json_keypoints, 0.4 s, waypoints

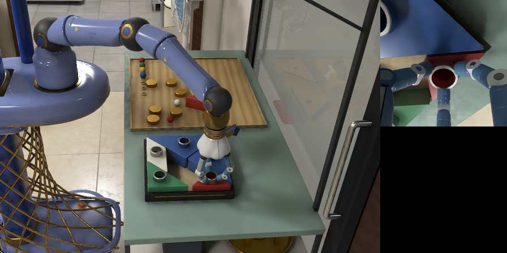R 529 -434 907, 1 0 -100, 15 -99 0, 31, tips 0 -24 146, 20 12 146, -20 12 146. Base. Camera 311 -1436 1796, 12 81 -58, 99 -11 5
{"arm": {"points": [527.9, -434.9, 1026.8, 525.0, -409.4, 906.9, 532.9, -459.5, 906.7], "thumb": [0.0, -23.5, 145.9], "index": [19.9, 11.8, 145.8], "middle": [-20.2, 11.9, 145.5]}, "base": [0.0, 0.0, 0.000]}

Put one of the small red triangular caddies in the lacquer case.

{"arm": {"points": [526.8, -435.3, 1033.3, 523.5, -406.4, 913.4, 532.4, -463.2, 913.3], "thumb": [0.0, -27.8, 146.4], "index": [22.5, 13.7, 146.3], "middle": [-23.9, 13.5, 145.9]}}
